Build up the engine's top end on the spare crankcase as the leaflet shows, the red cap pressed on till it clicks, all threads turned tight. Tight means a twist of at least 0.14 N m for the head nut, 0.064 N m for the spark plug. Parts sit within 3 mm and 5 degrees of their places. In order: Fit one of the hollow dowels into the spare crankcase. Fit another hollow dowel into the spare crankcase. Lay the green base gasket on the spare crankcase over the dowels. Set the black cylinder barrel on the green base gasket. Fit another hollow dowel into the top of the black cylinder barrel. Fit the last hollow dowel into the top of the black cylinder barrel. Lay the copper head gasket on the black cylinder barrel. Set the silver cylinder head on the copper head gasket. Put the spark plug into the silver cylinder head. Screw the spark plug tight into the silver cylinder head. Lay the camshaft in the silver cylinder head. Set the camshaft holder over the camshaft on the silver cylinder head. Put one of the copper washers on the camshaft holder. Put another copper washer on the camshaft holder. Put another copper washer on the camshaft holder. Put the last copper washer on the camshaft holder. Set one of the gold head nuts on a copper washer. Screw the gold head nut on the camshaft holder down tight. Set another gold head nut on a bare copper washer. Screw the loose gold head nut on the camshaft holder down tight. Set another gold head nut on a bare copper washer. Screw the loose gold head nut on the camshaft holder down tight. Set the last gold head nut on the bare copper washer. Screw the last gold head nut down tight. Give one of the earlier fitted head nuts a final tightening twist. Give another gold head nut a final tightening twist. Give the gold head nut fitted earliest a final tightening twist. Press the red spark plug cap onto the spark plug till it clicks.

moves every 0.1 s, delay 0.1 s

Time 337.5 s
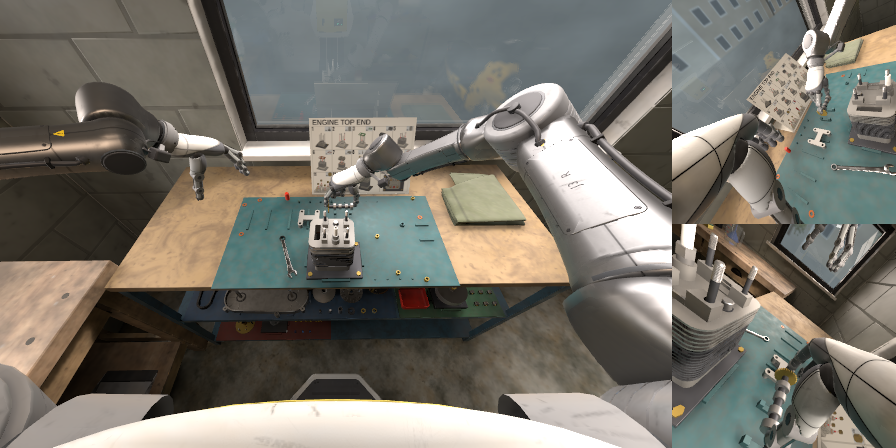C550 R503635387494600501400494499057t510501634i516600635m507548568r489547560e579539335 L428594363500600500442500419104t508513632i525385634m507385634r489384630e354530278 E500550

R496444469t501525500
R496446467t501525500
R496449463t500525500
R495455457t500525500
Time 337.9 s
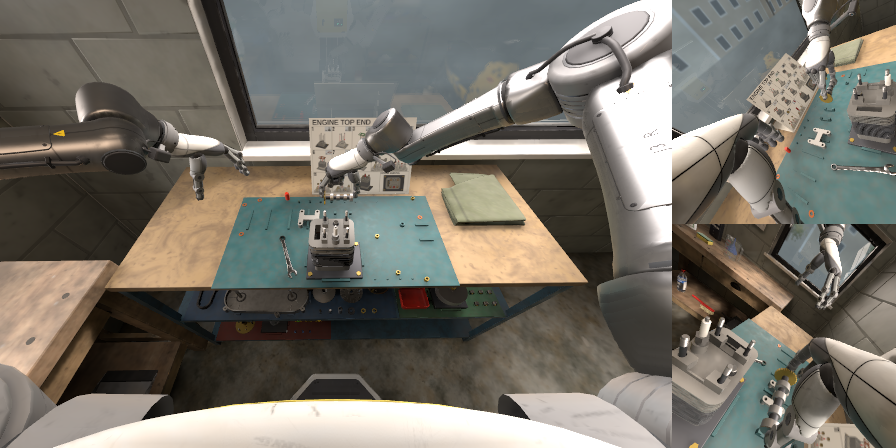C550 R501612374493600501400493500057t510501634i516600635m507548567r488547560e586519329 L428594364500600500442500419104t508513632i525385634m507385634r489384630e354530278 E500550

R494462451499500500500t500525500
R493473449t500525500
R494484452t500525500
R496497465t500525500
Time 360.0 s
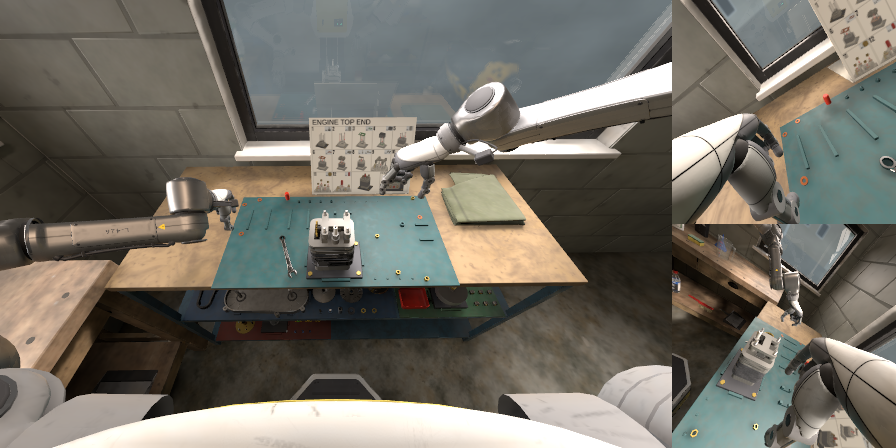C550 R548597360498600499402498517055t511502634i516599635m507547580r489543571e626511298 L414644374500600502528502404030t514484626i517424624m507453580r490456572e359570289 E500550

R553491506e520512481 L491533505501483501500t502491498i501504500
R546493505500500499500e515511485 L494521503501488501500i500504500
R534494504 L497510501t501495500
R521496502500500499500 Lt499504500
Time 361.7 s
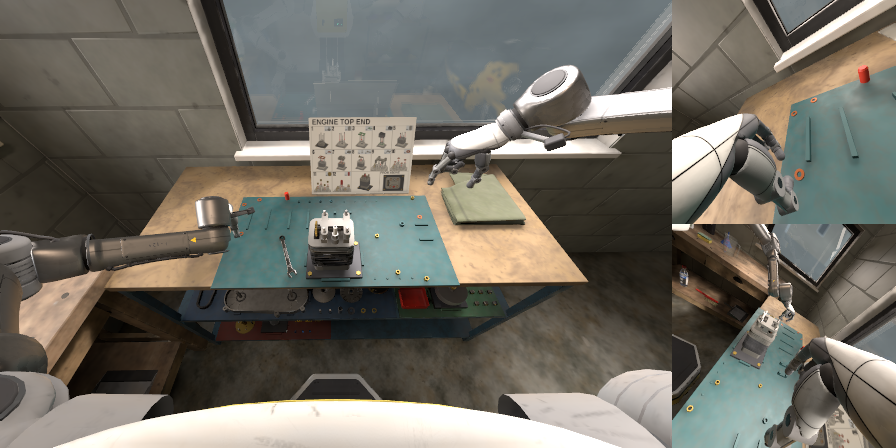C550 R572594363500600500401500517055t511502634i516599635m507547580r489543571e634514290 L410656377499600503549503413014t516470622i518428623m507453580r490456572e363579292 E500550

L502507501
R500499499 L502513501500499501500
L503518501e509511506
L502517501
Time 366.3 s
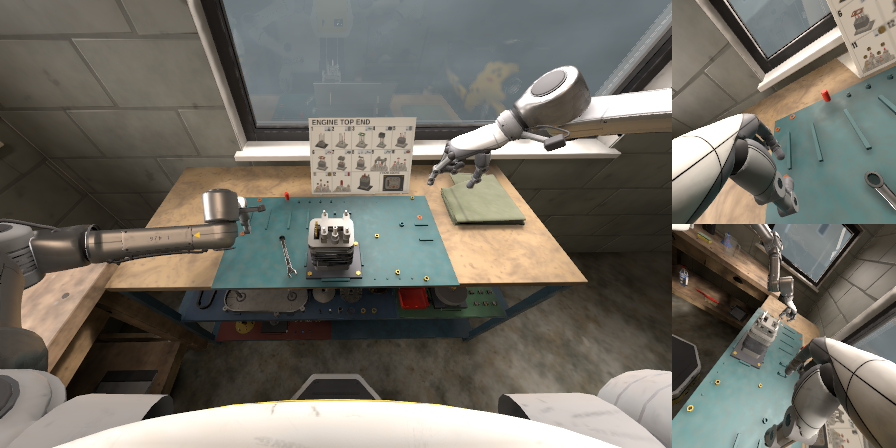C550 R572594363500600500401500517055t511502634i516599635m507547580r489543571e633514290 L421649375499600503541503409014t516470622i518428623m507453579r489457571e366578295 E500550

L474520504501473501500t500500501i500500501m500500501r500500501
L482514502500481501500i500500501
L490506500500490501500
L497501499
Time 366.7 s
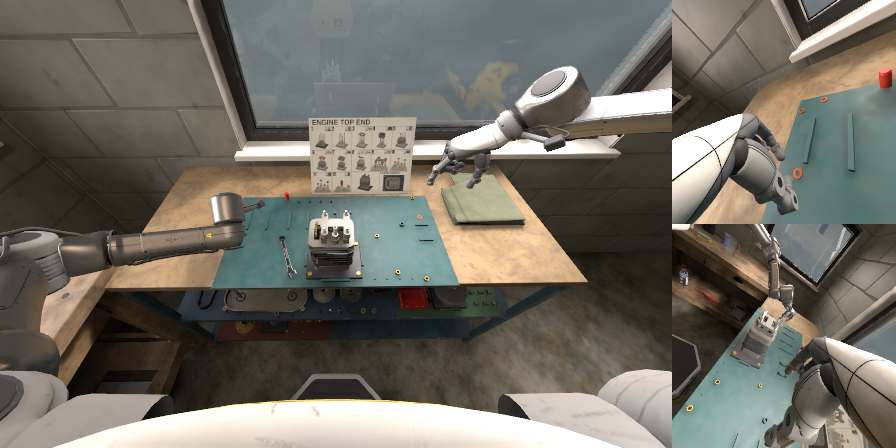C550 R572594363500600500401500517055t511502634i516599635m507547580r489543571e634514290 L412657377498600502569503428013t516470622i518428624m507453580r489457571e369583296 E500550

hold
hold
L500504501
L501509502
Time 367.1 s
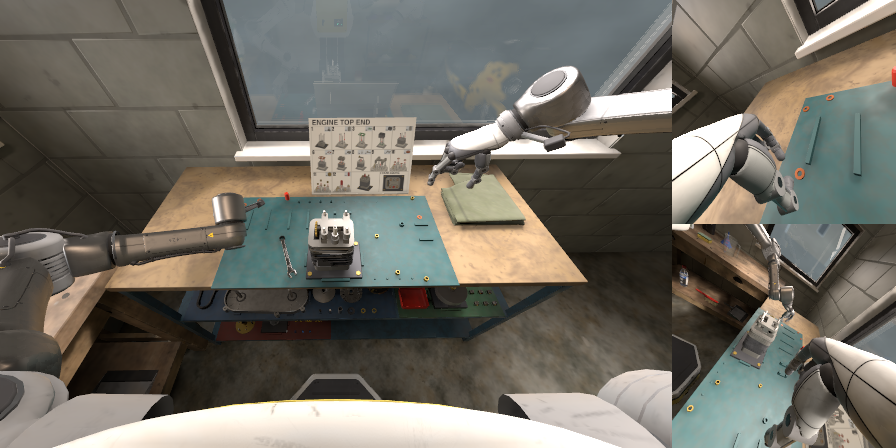C550 R572594363500600500401500517055t511502634i516599635m507547580r489543571e634514290 L412657377497600502570504429013t516470623i518428624m507453580r489457571e369584297 E500550

L502515503
L502518503501500499500
L501517501
L500512499
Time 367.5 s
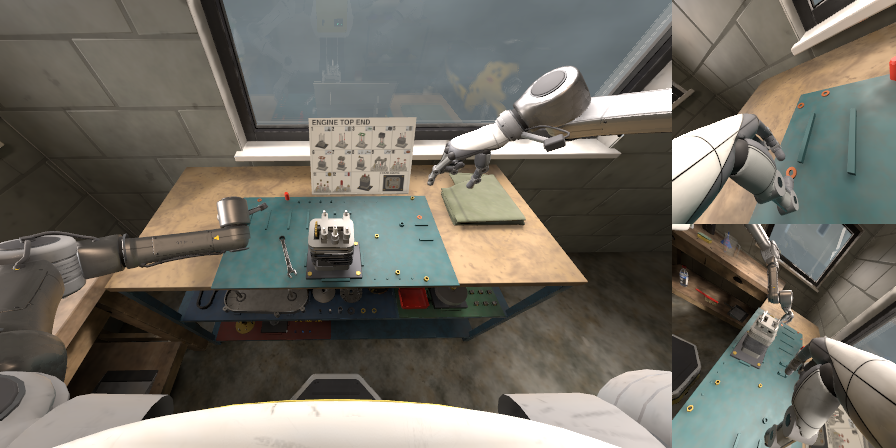C550 R572594363500600500401500517055t511502634i516599635m507547580r489543571e633514290 L412664378498600503570503429013t516470623i518428624m507453580r489457571e372588297 E500550

L500505499500500500500
hold
hold
hold
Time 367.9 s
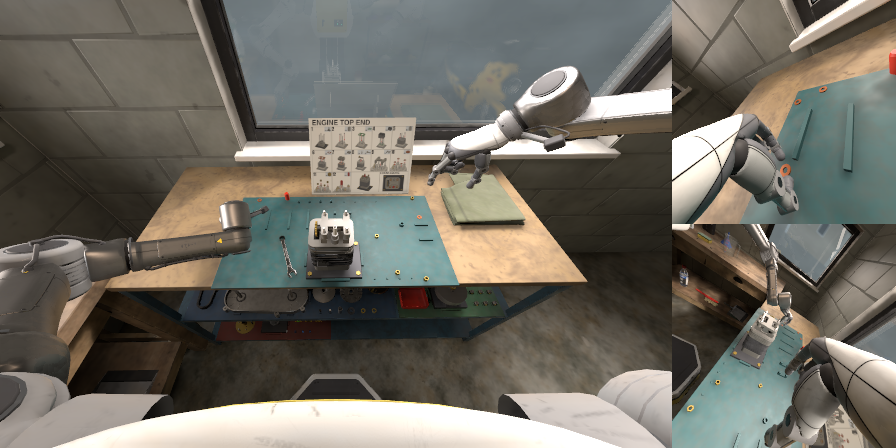C550 R572594363500600500401500517055t511502634i516599635m507547580r489543571e633515290 L412666379498600503570503429013t516470622i518428624m507453580r489457571e372589297 E500550

hold
L499501499
Lt500501500
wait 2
Lt500497500i500503500
L500500498t501496500i501505500
hold
Lt501496500i501505500
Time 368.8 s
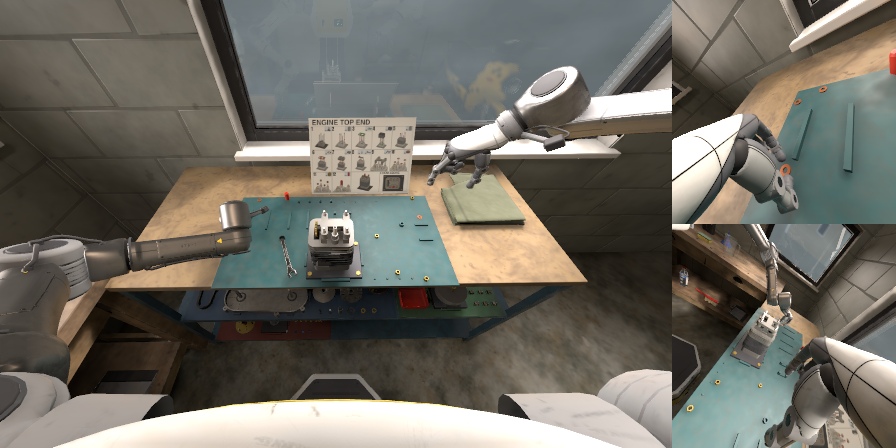C550 R572594363500600500401500517055t511502634i516599635m507547580r489543571e633514290 L413666379498600503570503429008t517468622i519432623m507453580r489457571e372589297 E500550

Lt501496500i500504500
L499501499t501496500i500504500
Lt501496500i500504500
Lt500496501i500504501
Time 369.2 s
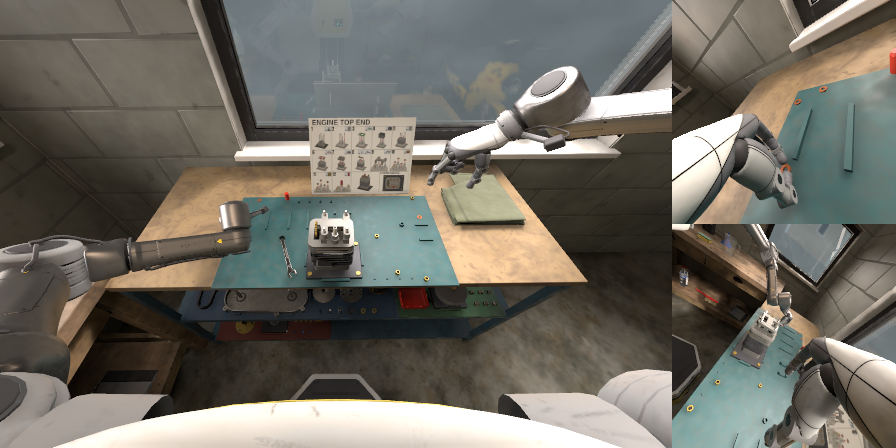C550 R572594363500600500401500517055t511502634i516599635m507547580r489543571e633514290 L412666379498600503570503429003t517464622i519436623m507453580r489457571e372589297 E500550

Lt500499500i500501500
Lt500496498i500504498m500500497r500500497
Lt500496498i501504497
Lt501494498i501506498m500500496r500500497
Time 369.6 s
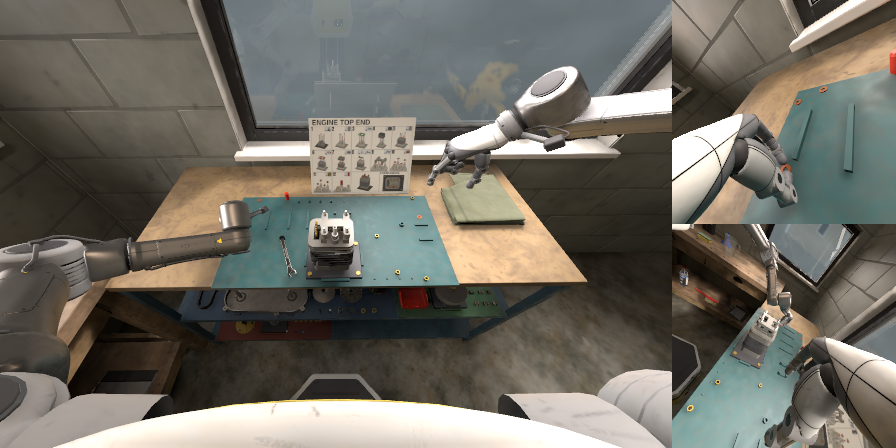C550 R572594363500600500401500517055t511502634i516599635m507547580r489543571e633515290 L412666379498600503570503429003t517464622i519436623m507453578r489457569e372589297 E500550

L500500498m500500497r500500497
hold
Lm500500497r500500497
L500496499t501495499i501505498m500500497r500499497
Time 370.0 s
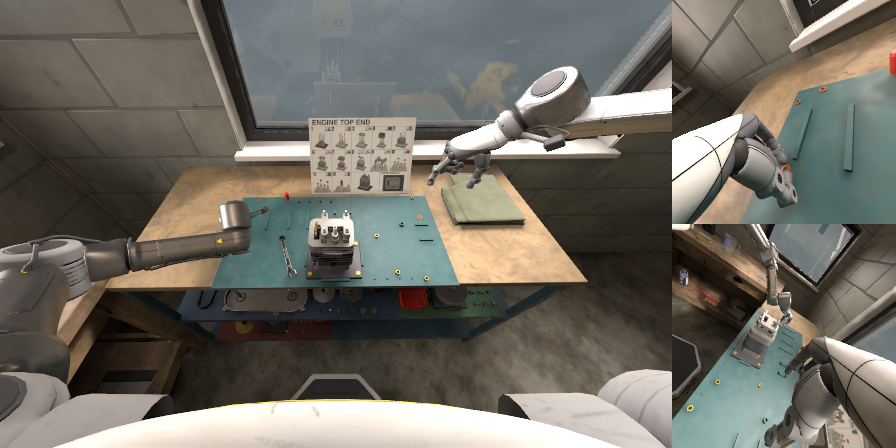C550 R572594363500600500401500517055t511502634i516599635m507547580r489543571e633514290 L412666379498600503570503429003t517464622i519437624m507453575r489457566e372589297 E500550

L500490499m500500497
L504481498500502500500t500496499i500504498m500499498
L512474496500507500500m500499500
L524469493500513500500r500500501
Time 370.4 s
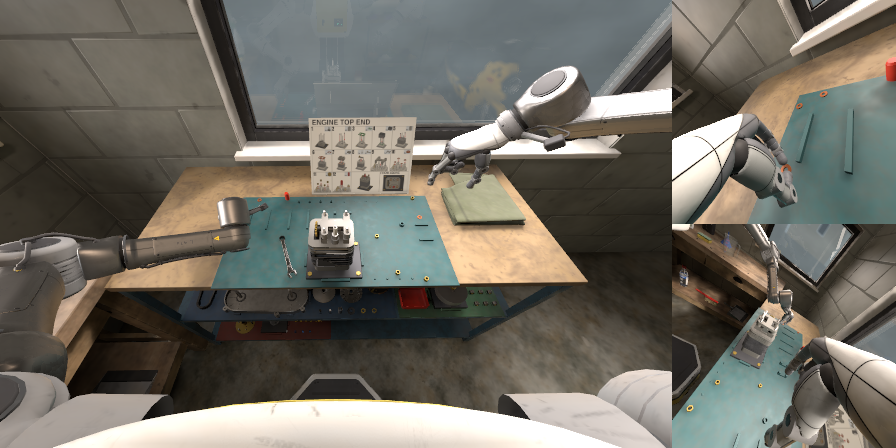C550 R572594363500600500401500517055t511502634i516599635m507547580r489543571e634514290 L415659378498600503567503426003t517463623i519437624m507452572r489456564e371586297 E500550

L535469490500520500500m500500502e496484505
L542471488500524500500e498483507
L544471488500525500500t500497499r500500501
L544471488500526499500m500500501
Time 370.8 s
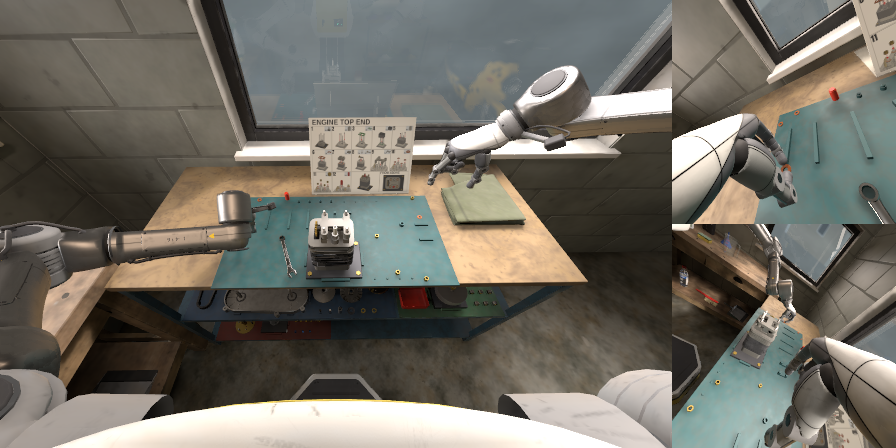C550 R572594363500600500401500517055t511502634i516599635m507547580r489543571e634514290 L431646374498600504540504408003t517463623i519437624m507453573r489456565e369579299 E500550

L544471487499526499500
L545471487499526499500i500503499e505485512
L545471488500526500500e506483514
L545471488500526500500e507482515
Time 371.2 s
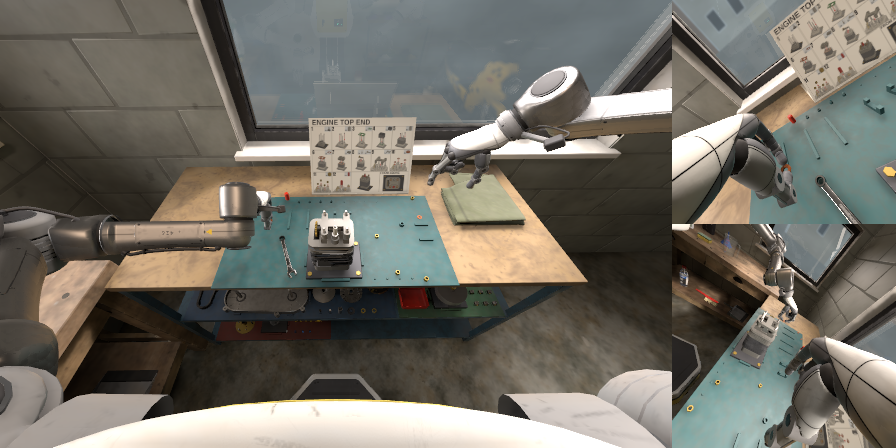C550 R572594363500600500401500517055t511502634i516599635m507547580r489543571e634514290 L450634369499600504503504400003t517464623i519437624m507453574r489456565e371573303 E500550

L545471487499526499500e509484515
L545471487499525499500e511481517
L544470488500525499500
L544470488500526499500
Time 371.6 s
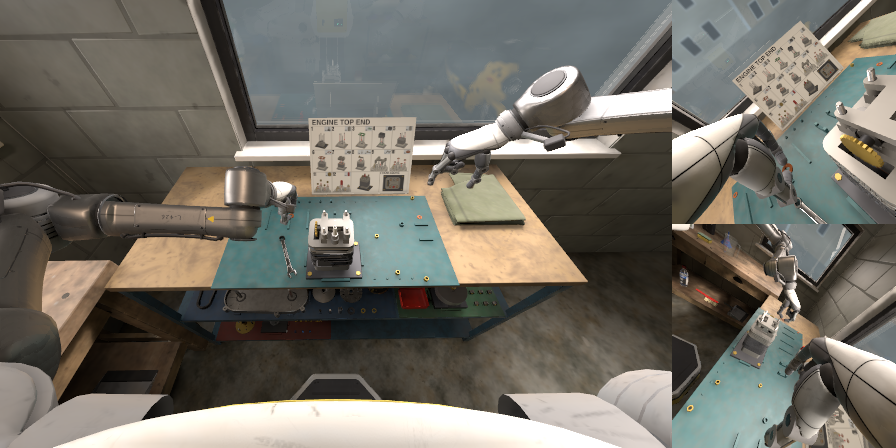C550 R572594363500600500401500517055t511502634i516599635m507547580r489543571e633514290 L469622364500600504467504406002t517463622i519437624m507453574r489456565e375565310 E500550

L545471487499526499500m500500501r500500501
L542473488499524499500
L537475490500522499500
L528484492500517499500
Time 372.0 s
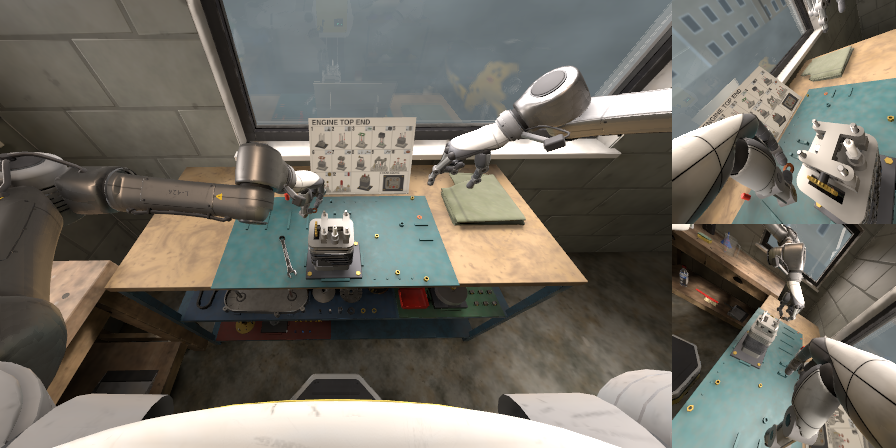C550 R572594363500600500401500517055t511502634i516599635m507547580r489543571e633514290 L487611359502600503436503423001t517463622i519437624m507453574r489456566e382558318 E500550

L517497495500510499500
L507505497500505499500
L501504498
hold
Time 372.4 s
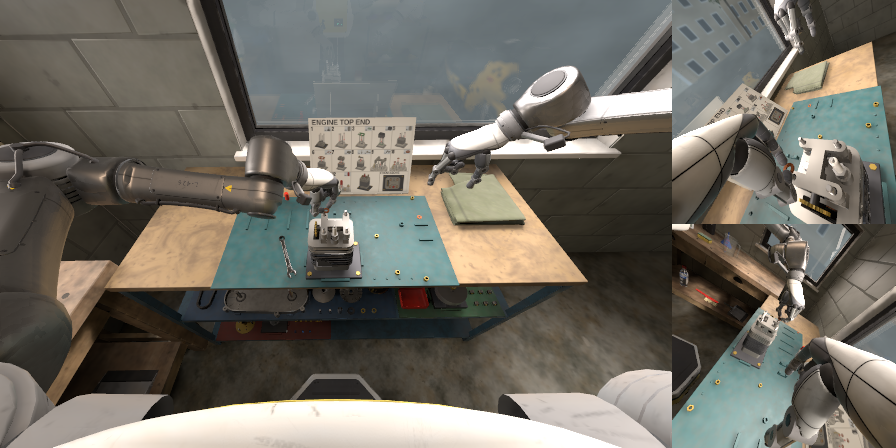C550 R572594363500600500401500517055t511502634i516599635m507547580r489543571e633514290 L491612358502600503429504430001t518462622i519437624m507453574r489456566e385558319 E500550

hold
hold
L497499500
L494499502
hold
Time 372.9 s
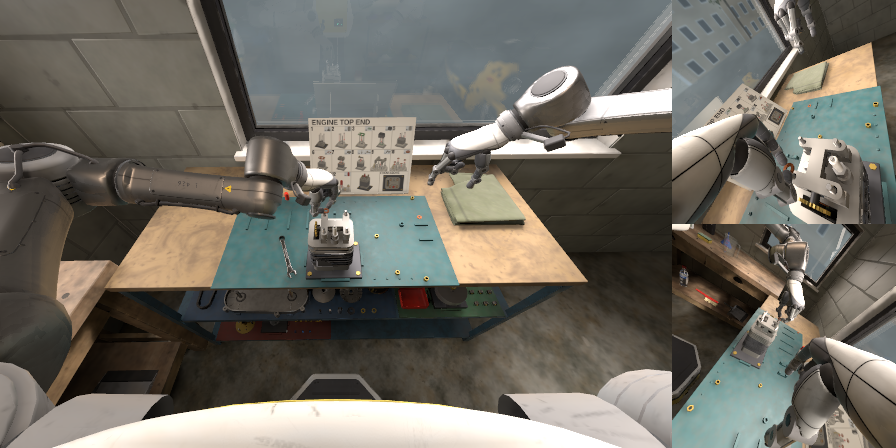C550 R572594363500600500401500517055t511502634i516599635m507547580r489543571e633514290 L491612358503600503429504430001t518462622i519437624m507453574r489456566e384557319 E500550

hold
hold
hold
L499502498
L498504498
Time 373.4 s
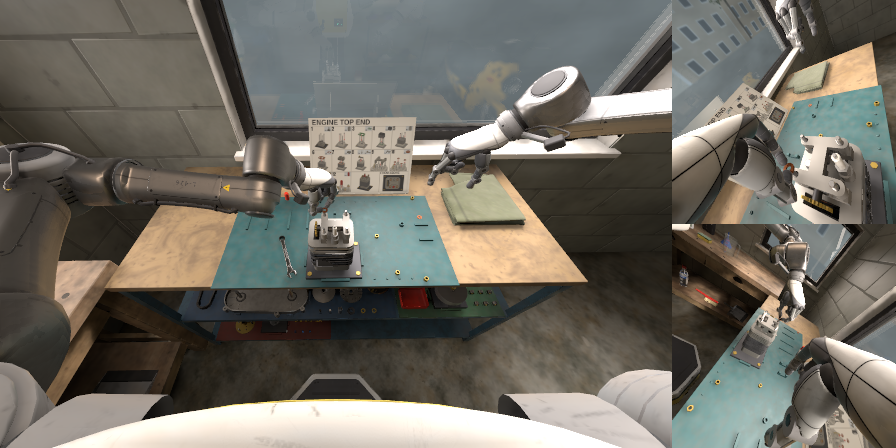C550 R572594363500600500401500517055t511502634i516599635m507547580r489543571e633514290 L490612358503600503429504430001t518462622i519437624m507453574r489456566e384558319 E500550

L498506498e500501500
L498508499
L499509499i500502499
L500507499t500498500
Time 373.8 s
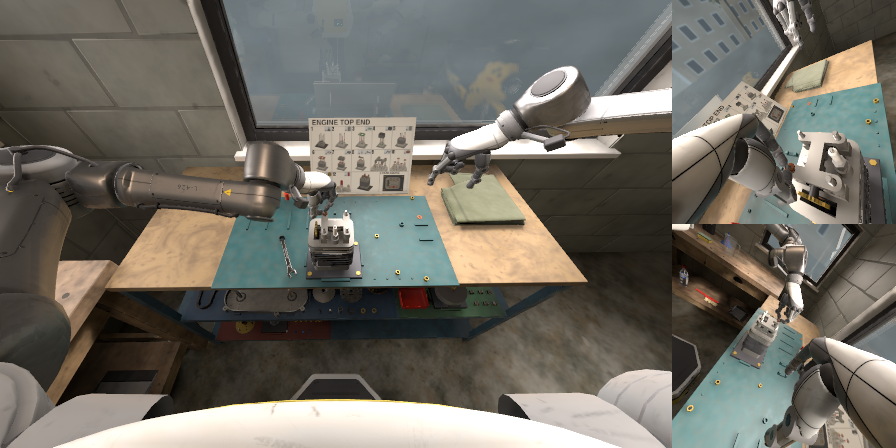C550 R572594363500600500401500517055t511502634i516599635m507547580r489543571e633514290 L490615358503600503429504430000t518462622i519439623m507453574r489456566e384559319 E500550

L500504499
hold
hold
hold
L499494499
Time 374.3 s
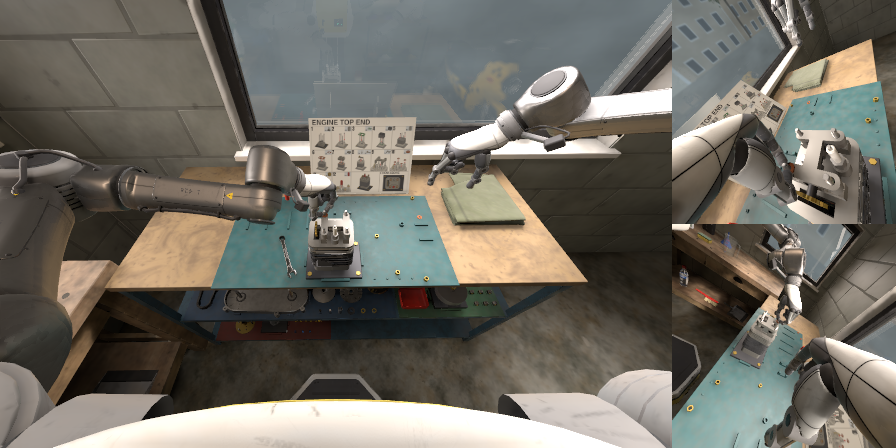C550 R572594363500600500401500517055t511502634i516599635m507547580r489543571e633514290 L490616358503600503429504430000t518462623i519439623m507453574r489456566e384560319 E500550

L499489499t500499500
L500481499t500501500i500500499
L500476498i500499500
L499474498t499505500i499494501m500500502r500501502
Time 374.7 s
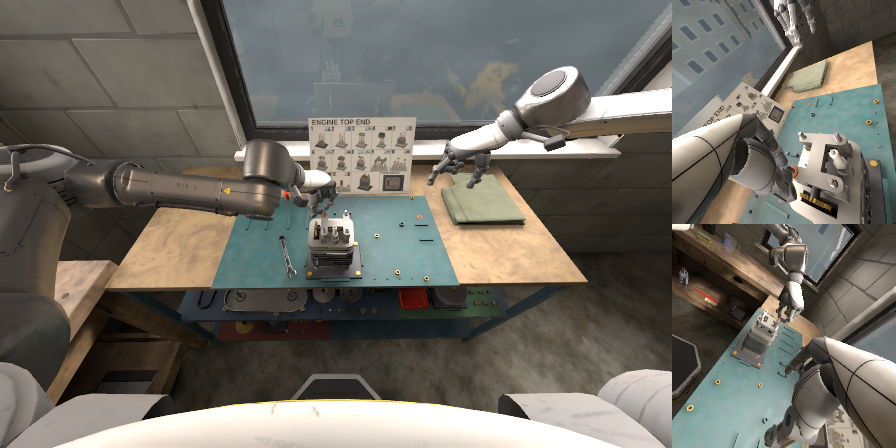C550 R572594363500600500401500517055t511502634i516599635m507547580r489543571e633514290 L490611358503600503429504430000t518462622i519439622m507453574r489456566e383555319 E500550

L499475499t499508500i499491501m500501503r500501504
L499479500t498510500i498489501m500501504
L499485499t499507500m500500502r500500503
L499492498m500499503
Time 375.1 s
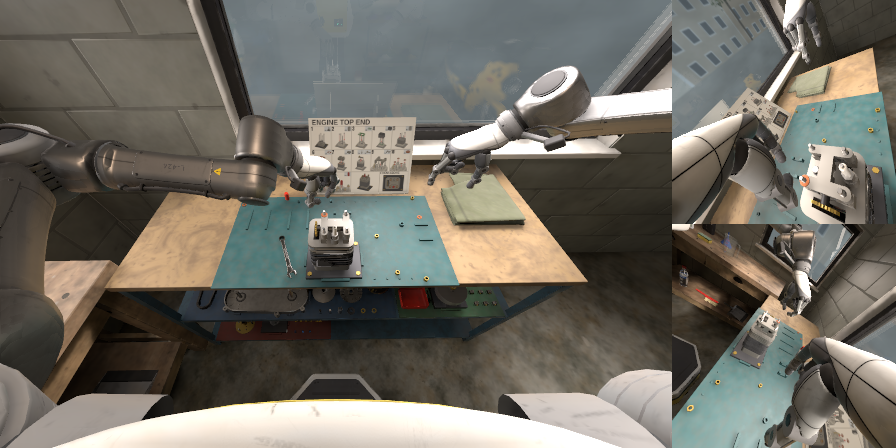C550 R572594363500600500401500517055t511502634i516599635m507547580r489543571e633514290 L490602358503600503429504430013t516470622i518429624m507454578r489457570e383549319 E500550

hold
L499499499
hold
hold
hold
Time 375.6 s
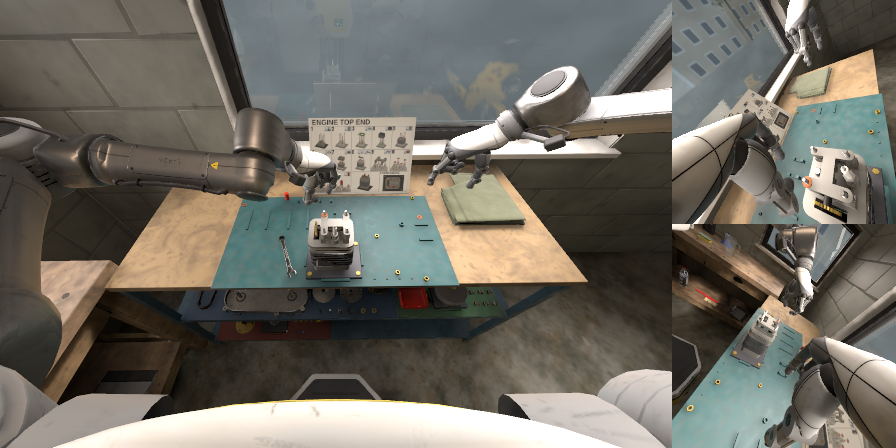C550 R572594363500600500401500517055t511502634i516600635m507547580r489543571e633514290 L490600358503600503429504430016t516472622i517427624m507453580r489456571e383548319 E500550

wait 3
Ri500501500
Rt499497501i500504501
Rt499493500i501509500
Rt498490500i500510499
Rt499491499i501508499
hold
hold
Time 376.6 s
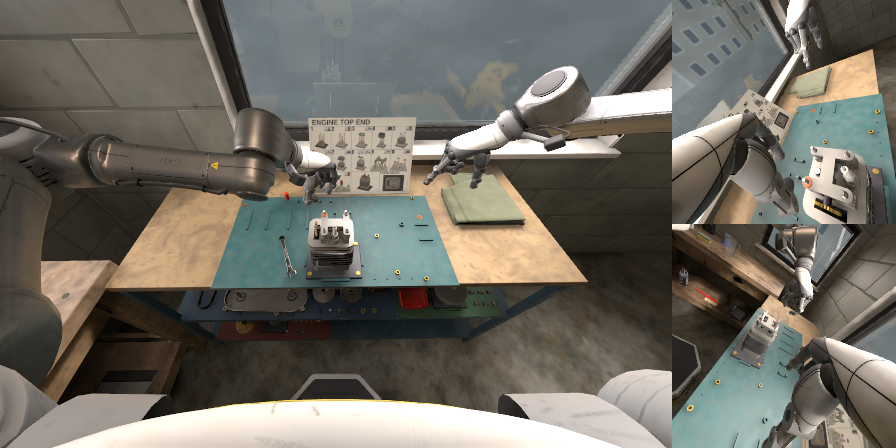C550 R572594363500600500401500517072t509491633i516612634m507547580r489543571e633514290 L490600358503600503429504430016t516472622i517427624m507453580r489456571e383548319 E500550

hold
hold
R500505502500502500500t500504501i499497501 L491499499
R501513506500504500500t501507501i499493501 L482498500500499500500
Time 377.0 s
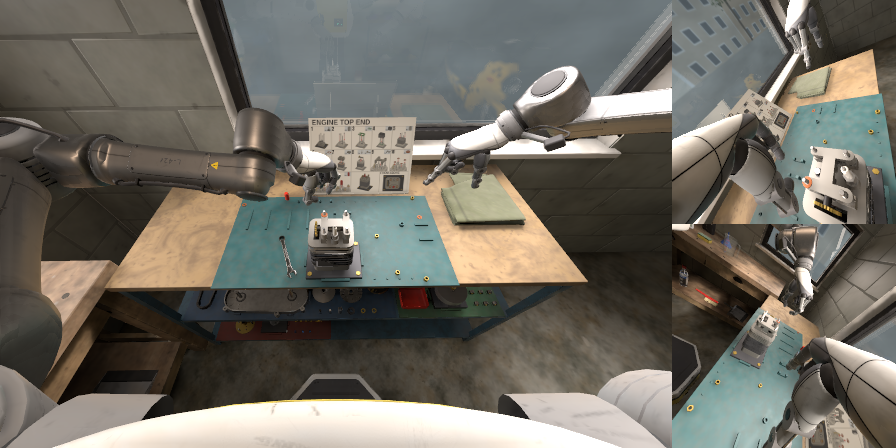C550 R572595364500600500402500518071t509491633i517610635m507547580r489543571e633515290 L489600358503600503429504430016t516472622i517427624m507453580r489456571e382548318 E500550

R503523512500507500500t502510500i500491500 L470496501500497500500
R505532518501509500500t502511500i500492500 L459495502499496500500e473487476
R506540522501511501500t501509500 L449494504499496501500e470483470
R507545525501513501500t502509497i500495499 L445493504499496501500e468481465
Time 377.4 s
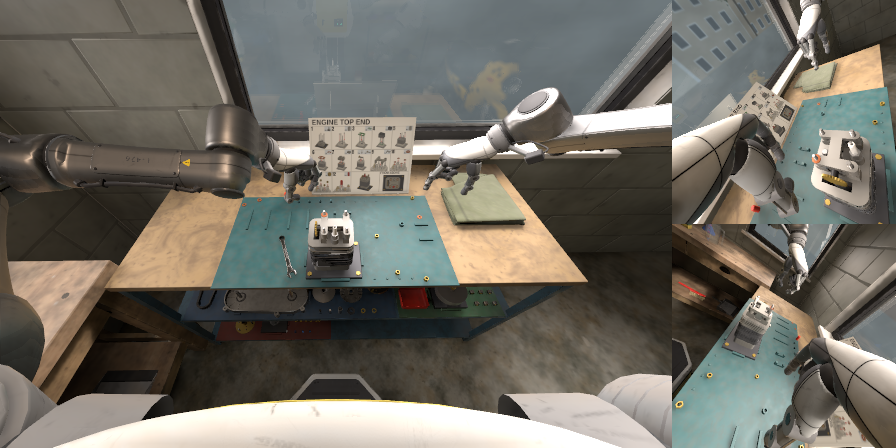C550 R575608371499600499405499530053t511503634i516599636m507547580r489543571e632522296 L473598360502600502433503426016t516472622i517427624m507453580r489456571e371543308 E500550

R508547526501514500500t502510494i500493496 L443493504499496501500
R509548526501514500500t503510491i500491493 L443493504499496501500
R509548526502514500500t503510491i500491491 L443493504499495501500
R509548526502514500500t502510494i500491491 L444494504499495501500
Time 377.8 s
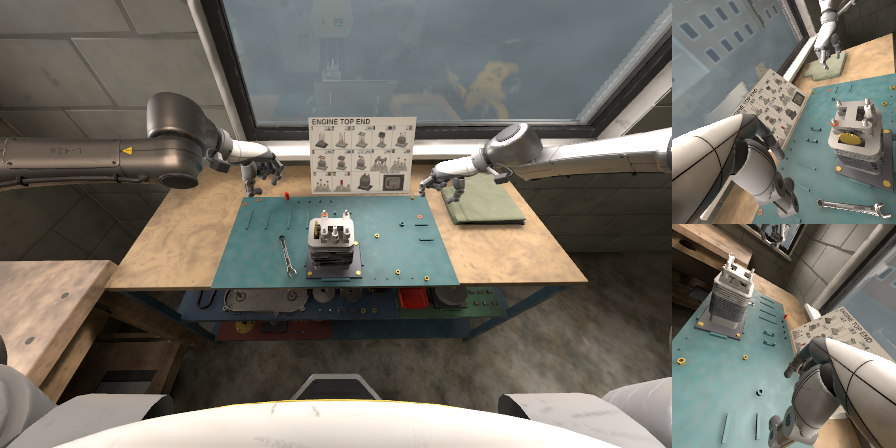C550 R579628383498600499413499548035t514516625i516588629m507547580r489543571e630535304 L449595362501600501437502422017t516472622i517427624m507453580r489456571e359536291 E500550

R509547527502514500500t502509497i501490494 L448494503499496501500
R508547526502514500500i501490497 L455494503499497501500
R508543523502513500500i501490499 L467496502499497501500
R507538520502512500500t500502500i500495500 L478497501
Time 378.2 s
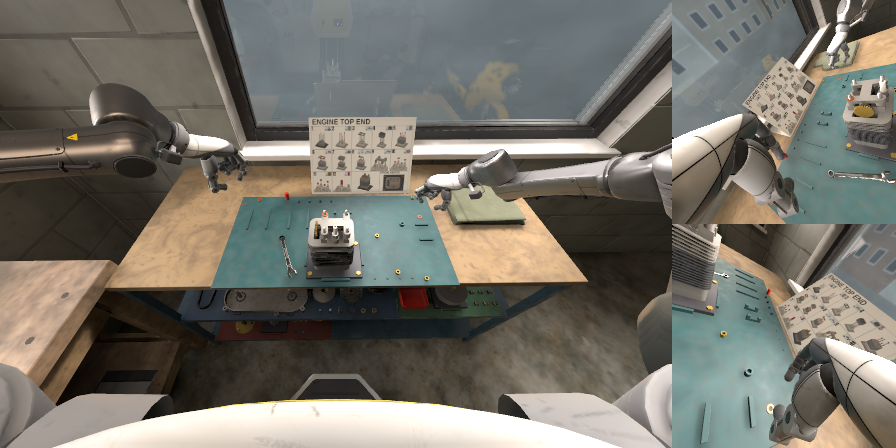C550 R582648394497600500424498564020t515525622i517575623m507547580r489543571e625551310 L430594364500600500441500419017t516472622i517427624m507453580r489456571e354531279 E500550

R506528515502509500500t500503500i500496500 L489498500
R503517510502506500500t501505500
R502507504t500501499i501494499
R500502500t500501500i500499500
